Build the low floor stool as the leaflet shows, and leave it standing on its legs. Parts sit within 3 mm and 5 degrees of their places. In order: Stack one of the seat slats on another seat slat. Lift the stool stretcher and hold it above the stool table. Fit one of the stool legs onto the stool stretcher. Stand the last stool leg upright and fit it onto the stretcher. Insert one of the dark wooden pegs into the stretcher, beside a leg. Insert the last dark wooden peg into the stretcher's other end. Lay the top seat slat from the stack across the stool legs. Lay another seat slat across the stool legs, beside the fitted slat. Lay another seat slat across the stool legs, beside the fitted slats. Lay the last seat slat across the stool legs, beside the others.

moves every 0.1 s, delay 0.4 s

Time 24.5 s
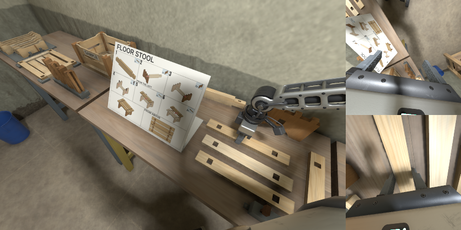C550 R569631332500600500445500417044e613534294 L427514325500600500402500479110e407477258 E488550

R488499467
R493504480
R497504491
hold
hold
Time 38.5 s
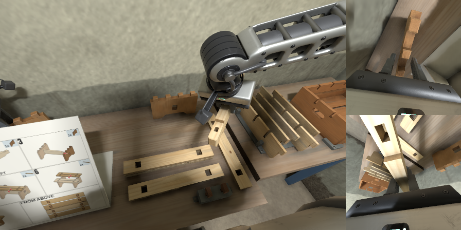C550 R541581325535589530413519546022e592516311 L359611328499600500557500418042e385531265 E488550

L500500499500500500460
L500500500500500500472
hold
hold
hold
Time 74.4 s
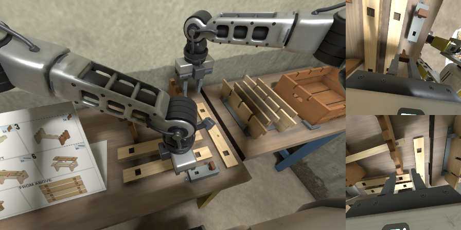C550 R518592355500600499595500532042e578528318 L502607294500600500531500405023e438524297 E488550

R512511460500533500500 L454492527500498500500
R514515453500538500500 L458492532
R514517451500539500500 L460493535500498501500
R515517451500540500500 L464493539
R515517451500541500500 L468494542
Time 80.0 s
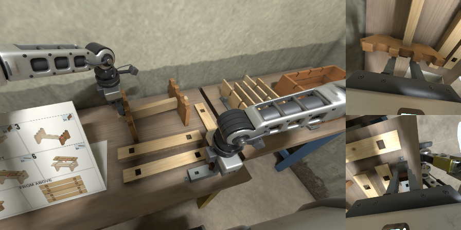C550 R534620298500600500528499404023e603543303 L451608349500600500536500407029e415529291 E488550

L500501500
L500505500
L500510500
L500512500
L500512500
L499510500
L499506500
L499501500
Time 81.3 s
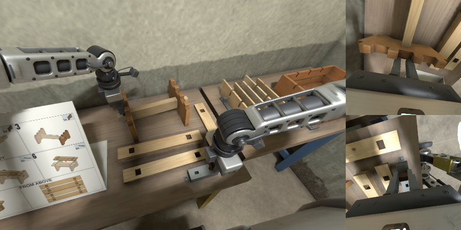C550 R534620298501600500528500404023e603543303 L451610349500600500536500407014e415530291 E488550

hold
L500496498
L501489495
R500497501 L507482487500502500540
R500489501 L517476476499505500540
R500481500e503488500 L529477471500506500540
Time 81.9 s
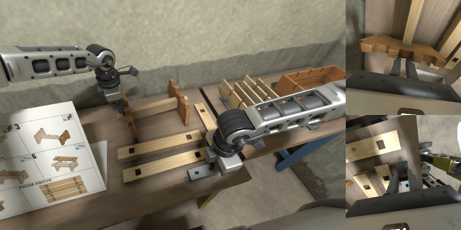C550 R535620298501600500528499404023e603543303 L451609349500600500536500407014e415530291 E488550

R500476500e503485500 L540483473500505500522
R505475506500498501500 L547496477500504500500
R514477516500496501500 L549511479499503500500
R521480528500494500500 L547522480499502500500
R522481538500492499500 L543530481
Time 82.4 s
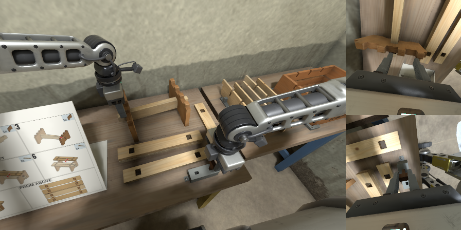C550 R535616298501600500528500404023e603541303 L458600340500600500531500405055e412523289 E488550

R518483545500492499500 L539533483
R511485550500494500500 L537535484
R503487552500496500500 L530531487e528516506
R496489553500497500500 L518524492
R488492552e476494524 L508515497
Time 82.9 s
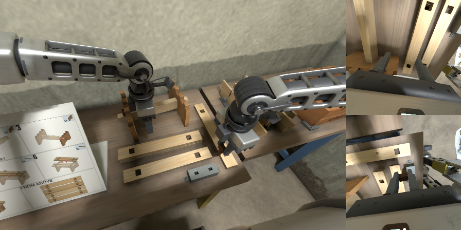C550 R542605309500600500536500407023e611533297 L482607328500600500526500404068e425525294 E488550

R482495550
R478497548
R474498547501501500500
R470500545501503500500
R467502543501503500500
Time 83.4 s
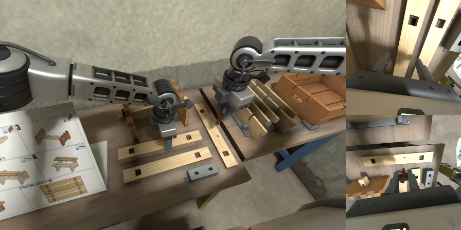C550 R542598336500600499543499410023e605530303 L495620323500600500526500404068e436533297 E488550

R465505539501503500500
R463507536501503500500
R467509528501503500500
R477510517501502500500
R487508508
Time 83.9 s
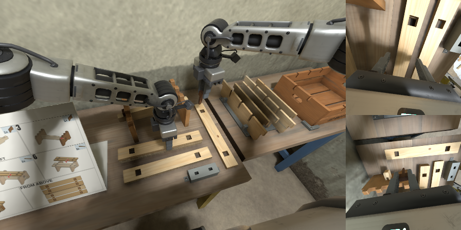C550 R528597360500600499540499409023e583531316 L496621323500600500526500404068e437533297 E488550

hold
hold
hold
hold
R498503499499501500500 L499507499
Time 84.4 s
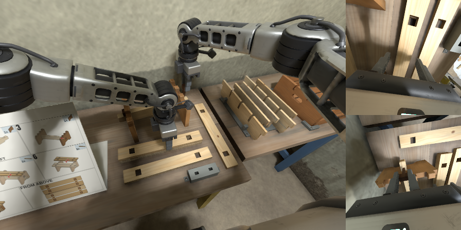C550 R514601373500600500537500407023e563535321 L496621323500600500526500404068e437533297 E488550

R496507498 L499514498500499500500
R496512498 L500518498
R499516499 L500515499501500500500
R500521500 L500509500
R500524500 L500503500
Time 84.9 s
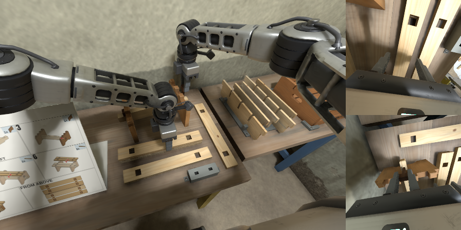C550 R513602373500600499536499407023e562535321 L495623323500600500526500404068e436534297 E488550

R500524499
R500525499
R500522499
R500518499 L500500501500500500460
R500514499 L500500501500500500460
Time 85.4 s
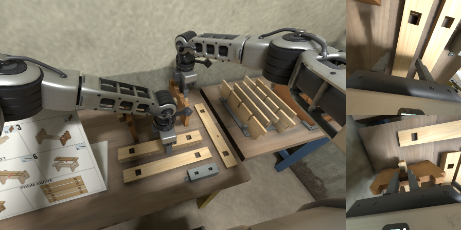C550 R512610373500600500536500407023e560539321 L495628322500600501527501404068e438538297 E488550

L500501501499500500460
L500501501499500500460
L500501501500500500490
L500501501500500500490
L500501501500500500490
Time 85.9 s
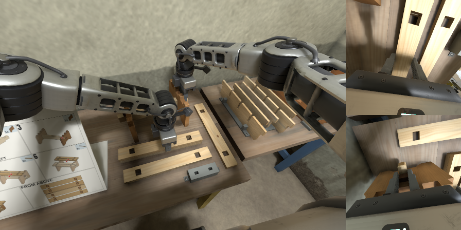C550 R512616373500600500536500407024e558543321 L495628323500600501527501404043e438538297 E488550

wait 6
L500502502
L500502503
hold
hold
hold
R501505499
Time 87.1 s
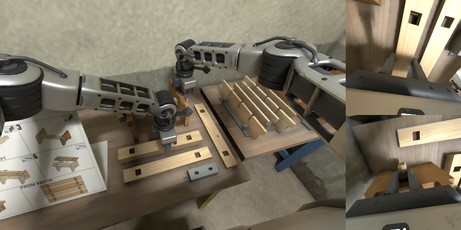C550 R512616373500600500536500407023e558543321 L495628323500600501527501404043e438538297 E488550

R501502499500500499513
R501501499
R500499500
hold
R500498501
R500493501
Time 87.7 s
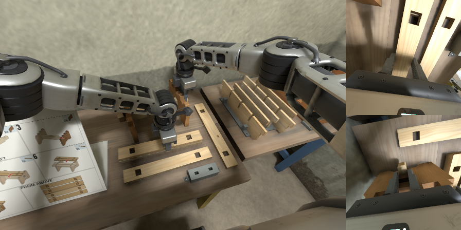C550 R512616372500600500536500407037e559543321 L495628323500600501527501404043e438538297 E488550

R500487501
R500484501
R500486500
R500491500
hold
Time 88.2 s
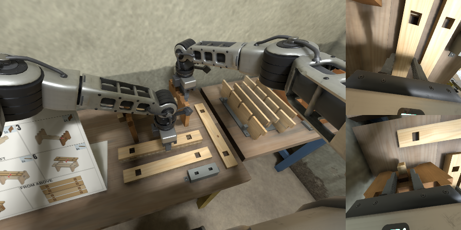C550 R512615372500600500536500407036e559542321 L495628323500600500527500404043e438538297 E488550

hold
R500501500500500500478
hold
hold
hold
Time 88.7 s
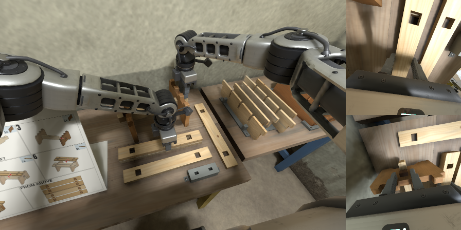C550 R512609372500600500536500407036e560539321 L495628323500600500527500404043e438538297 E488550

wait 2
R500501501
R500505500
R499510500
R500513500
R500513500
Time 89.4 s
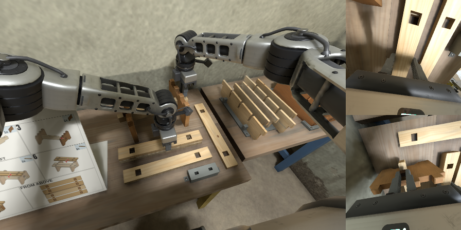C550 R512609372500600500536500407014e560539321 L495628323500600500527500404043e438538297 E488550

R500511500
R500506500
R500502500
R500498500
hold
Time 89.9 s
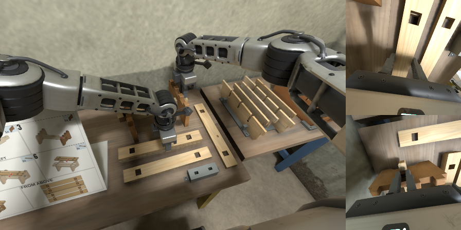C550 R512611373500600500536500407014e560540322 L495628323500600501527501404043e438538298 E488550

R500498501
hold
hold
R506493500500496500500
R514485500500490500500 L499501500
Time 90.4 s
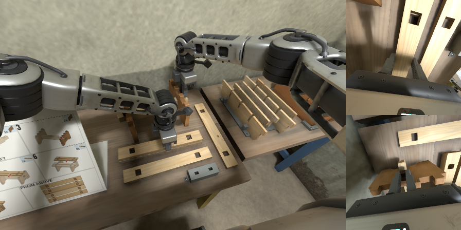C550 R512610372500600500536500407014e560539321 L495628323500600500527500404043e438538297 E488550

R528476499500480501500 L499495500
R539470498499472500500 L499487501
R546466498499467500500 L501472503500499500500
R547465498500466500500e539480490 L501461504500498500500
R546465498500469500500e536480487 L500454509500496500500e496484501
R543467498499474500500 L500454513499494500500
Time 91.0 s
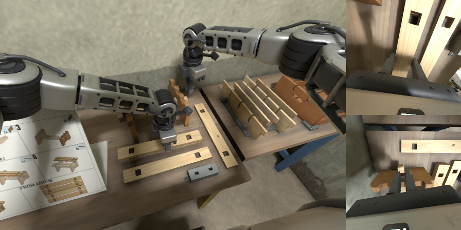C550 R521602372500600500555500416014e567536320 L495626322500600500527500404043e437537297 E488550

R533475498499484500500 L499458521499493500500e502475499
R522483499500492500500 L498463529500494500500
R511492499 L497475536
L496489537
L496501529
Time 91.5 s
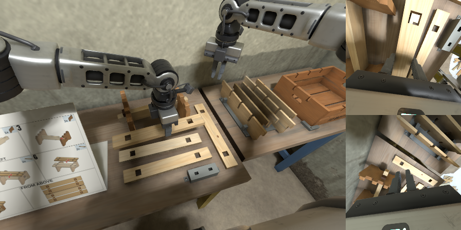C550 R544585371500600500590500456014e587527315 L495606327500600500534500406043e434529297 E488550

L498507517
L499506507501501500500
R500500500
hold
hold
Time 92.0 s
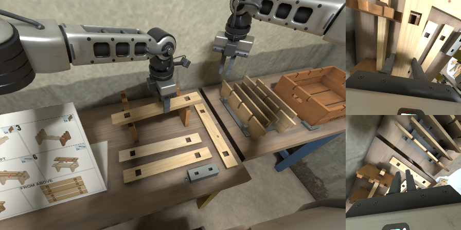C550 R548581371500600500592500460014e591525312 L494598343500600500537500407043e440525297 E488550

hold
hold
L500499499
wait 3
L500503498
L501506497499500501500
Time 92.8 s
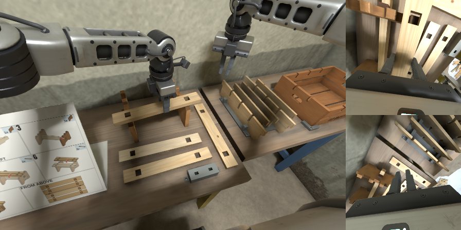C550 R548581371500600500591500460014e591525313 L493599344500600500536500407043e441526298 E488550

L501509498
L501510500
L500510500
L500510499500500499520
hold
hold
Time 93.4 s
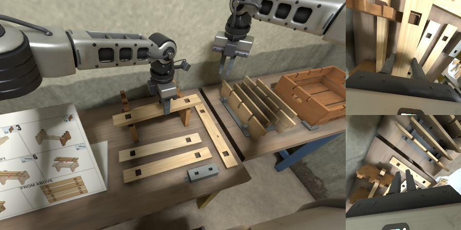C550 R548581371500600500591500460014e591525313 L494601344499600500536500407043e442527298 E488550

hold
hold
hold
L498493498
R499501499500500500540 L495485493
R495504495500500500540 L489477481
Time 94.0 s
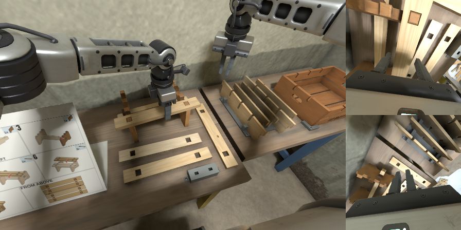C550 R548581371500600500591500460014e591525313 L494604343500600499536500407063e442529298 E488550

R490507489500501500540 L483473468
R483512478500503500500 L481472460
R477516467500506500500 L482473456
R474518460500509500500 L483473454
R474517458500512500500 L483473454
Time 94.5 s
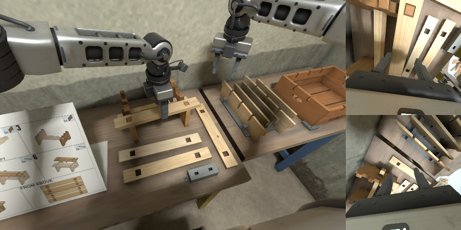C550 R547583369500600500591500459067e591525312 L490597338500600500536500407063e437524297 E488550

R473517458499514500500 L484473454
R472518459499516500500 L484472455e474477479
R470520460500518500500e490505506 L484472456e475476477
R468521462500519500500e486505508 L485473459500500500500
R466524466500521500500 L488479469
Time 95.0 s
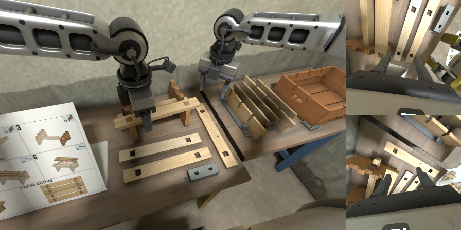C550 R534591351500600501584500446068e594528311 L481583315500600500536500407063e418511289 E488550

R465527471500522500500 L492487480
R464530477500522501500 L496494491
R464532481500522501500 L499498497
R465535488500520500500
R469536494500517500500
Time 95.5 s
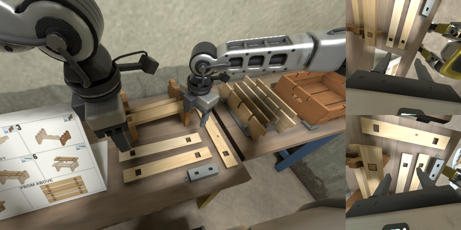C550 R518602331501600500561500421068e588532315 L474570295500600501536501407063e406501278 E488550

R479529497500512500500
R490520499500506500500
R497510501
hold
hold
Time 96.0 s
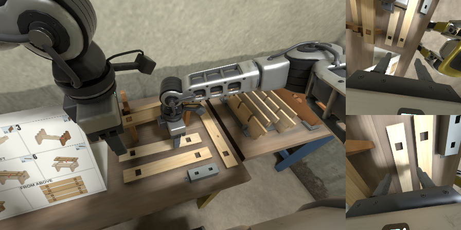C550 R500620323501600499530499405068e570543319 L473569293500600500536500407063e404500277 E488550

hold
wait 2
R499506500501500501500
R499513499
R499516499
R499515499
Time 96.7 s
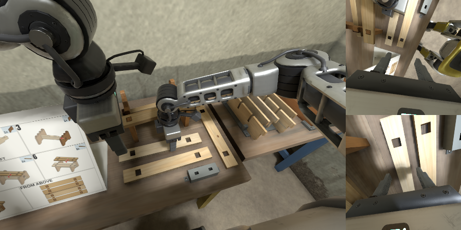C550 R499624323500600500527499404068e567547319 L473569293500600500536500407063e404500277 E488550

R500509500
hold
R500500500
R500500500500500500460
R500500500500500500460
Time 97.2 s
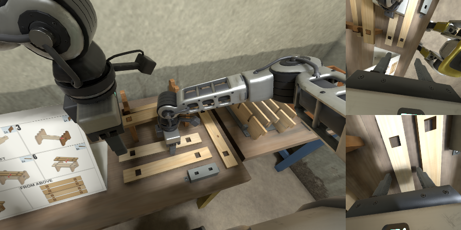C550 R498630323500600500527500404068e566550318 L473569293500600500536500407063e404500277 E488550

R500500500500500500460
R500500500500500500490
R500500499500500500490
R500500499500500500490
hold
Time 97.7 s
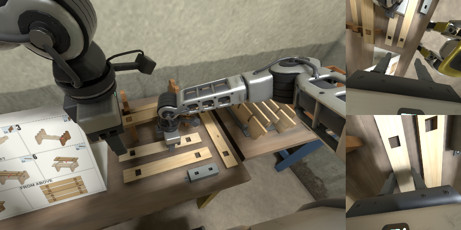C550 R498630323500600500527500404044e566550318 L473569293500600500536500407063e404500277 E488550

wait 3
R500492500
R501483501
R504468504500498500500
R508456506500496500500
R511450509500494500500
R513451513500494500500e515469501 L500501500500500500505
R508452519499496500500 L502506501
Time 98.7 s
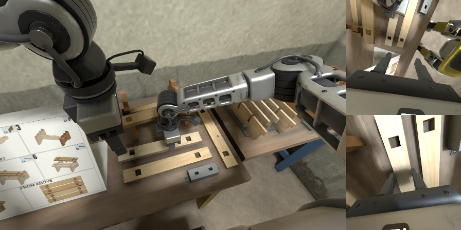C550 R498627323500600500527500404044e566548318 L473569293500600500536500407063e404500277 E488550

R500455525 L505514503
R487464529500503500500 L510527505
R476474529500506500500 L515538506
R477482523500505500500 L517544508500501500500
R485488516500503500500 L518546509500502500500
